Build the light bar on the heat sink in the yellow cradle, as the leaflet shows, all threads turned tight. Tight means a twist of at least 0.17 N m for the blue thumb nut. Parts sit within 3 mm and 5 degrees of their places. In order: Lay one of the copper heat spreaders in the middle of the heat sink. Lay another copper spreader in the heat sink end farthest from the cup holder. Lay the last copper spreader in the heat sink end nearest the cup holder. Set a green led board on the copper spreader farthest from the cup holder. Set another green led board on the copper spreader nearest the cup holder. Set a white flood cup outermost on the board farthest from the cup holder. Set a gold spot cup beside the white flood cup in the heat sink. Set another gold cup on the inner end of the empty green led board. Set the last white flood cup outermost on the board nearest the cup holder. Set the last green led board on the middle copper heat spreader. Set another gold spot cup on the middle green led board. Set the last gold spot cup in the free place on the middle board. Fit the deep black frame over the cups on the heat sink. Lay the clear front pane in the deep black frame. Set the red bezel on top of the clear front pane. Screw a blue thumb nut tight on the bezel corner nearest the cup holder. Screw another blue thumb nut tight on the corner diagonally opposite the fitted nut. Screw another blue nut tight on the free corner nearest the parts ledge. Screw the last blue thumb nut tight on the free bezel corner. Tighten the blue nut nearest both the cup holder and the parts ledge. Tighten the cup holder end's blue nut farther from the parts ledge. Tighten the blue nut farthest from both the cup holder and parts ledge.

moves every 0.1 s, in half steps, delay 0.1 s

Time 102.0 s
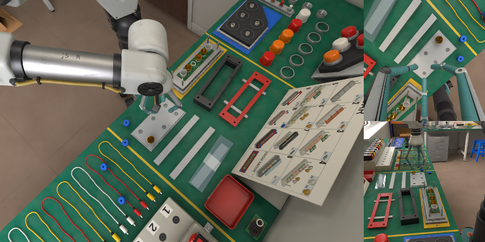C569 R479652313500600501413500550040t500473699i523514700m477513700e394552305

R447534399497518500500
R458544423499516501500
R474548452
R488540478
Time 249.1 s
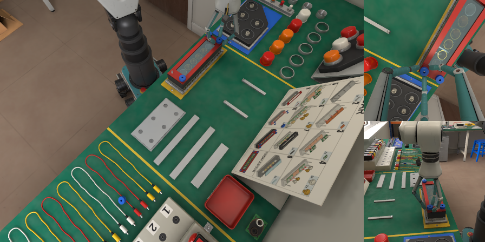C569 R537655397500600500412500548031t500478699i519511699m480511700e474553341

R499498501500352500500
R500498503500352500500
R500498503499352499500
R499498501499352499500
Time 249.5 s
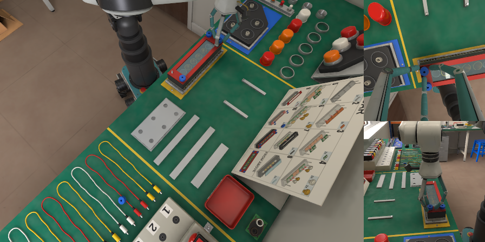C569 R537655397500600500406500465031t500478699i519511699m481511700e474559338

R500498500499352499500
R499498501500352500500
R500498503500352500500
R499498501500352500500e503524494
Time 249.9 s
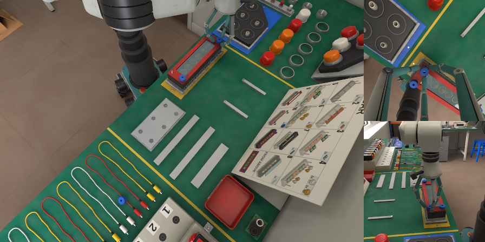C569 R537655397500600500466500406031t500478699i519511699m481511700e474565336

R499498501500352500500
R499498501500352500500
R499500501500352500500
R500500500499350499500
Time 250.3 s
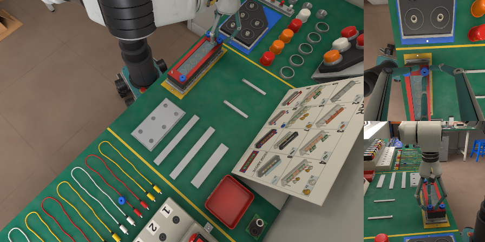C569 R537655397500600501558501419031t500478699i519511699m481511700e474569335

R500498503499350499500
R500498503499352499500t500503500i498499500m503498500
R500498503500352500500t500505500i496497500m505497500
R499498501499360501500t500505500m505497500
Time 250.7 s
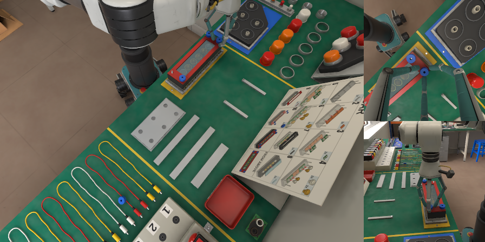C569 R537655397501600500598499481026t500481699i517510699m483510700e474572334

R499500501499400501500t500505500i496497500m505497500
R500498503500446500500t500500499i499500500m505497500
R500498503500480500500t500502499i497498499m503499499
Rt500506498i493495497m509497496
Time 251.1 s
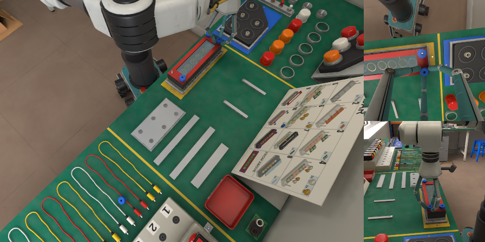C569 R537655397500600500597500525022t500482699i515510700m485507701e474574334

hold
Ri493495497m509498497
R499498501500526500500
R500498503500572500500e499486501
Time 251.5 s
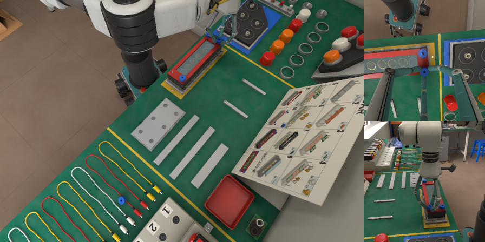C569 R537655397500600500597500523020t500484699i515509699m486507699e474574334

R500498503500614500500
R500498503500638500500
R499498504500646500500i491496497m507496497
R500498503500648500500t500506498i490496497m509495497
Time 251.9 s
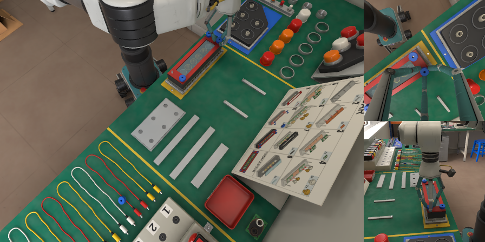C569 R537655397500600500583500444020t500484699i516508699m487508699e474571335

R500498503500648500500t500507498i489495497m509494497
R500498503500648500500
R500498503499648499500t500507498i489494496m510494496
R500498503499648499500e499472507
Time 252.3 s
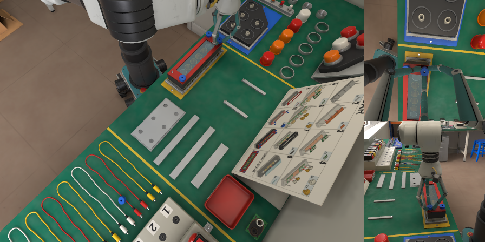C569 R537655397500600500523500403020t500484699i515509699m486508699e474568336

R500498503500648500500
R500498500500650500500
R500498500500650500500
R500498500500648500500e499470510
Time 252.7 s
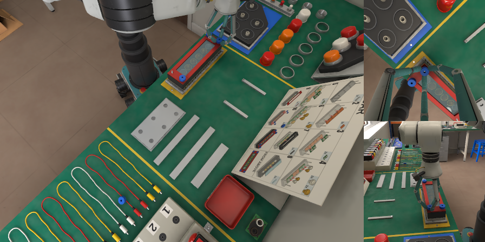C569 R537656397500600500432500426020t500484699i515509699m487508699e474563337

R500498500500648500500
R500498500500648500500
R500498500500648500500
R499498501500648500500
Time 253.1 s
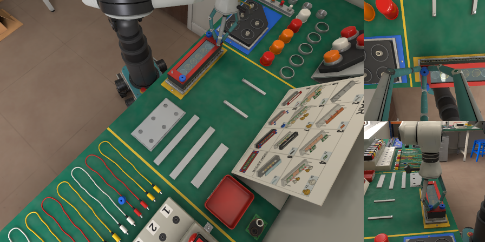C569 R537656397500600500400500492019t500484699i515509699m486507699e474558339

R499498501500648500500e499460521
R499498501500648500500
R499496501500648500500
R499496501500648500500
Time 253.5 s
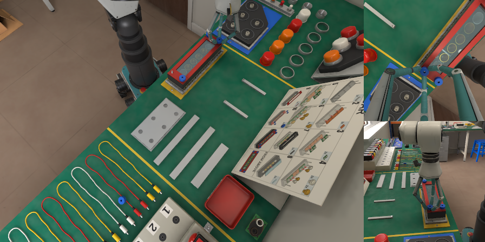C569 R537656397500600500437500578020t500484699i515509699m486507699e474551343

R497496500500648500500
R499498501500648500500
R497498503500648500500
R497498503500648500500
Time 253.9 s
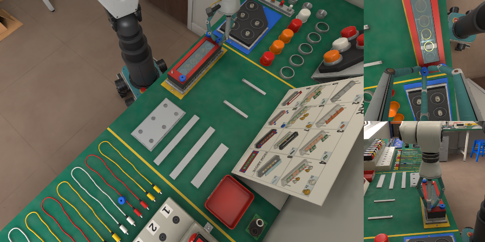C569 R537656397500600500507500600020t500484699i515509699m486507699e473543348

R497496503500624500500t500504499i494497498m505497498
R499496501500580500500t500501500i500501500m500501500
R499496501500538500500t500499500i501501500m499501500
Rt500498500i502501500m499501500
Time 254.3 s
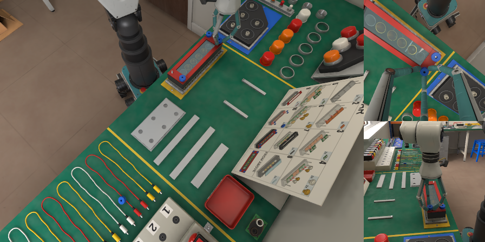C569 R537655397500600499560500580023t500483699i516510699m485509699e473539353

Rt500498500i502501500m498501500
Rt500497500i503501500m498501500
Ri502501500m498501500
Rt500498500m497502500
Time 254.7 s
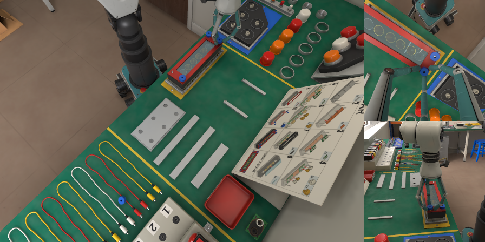C569 R537655397500600500560500580028t500479699i519511699m483510699e473538353

R499500501501492499500t500498500
R499500501501452499500
R499500501501406499500
R499498501500370500500
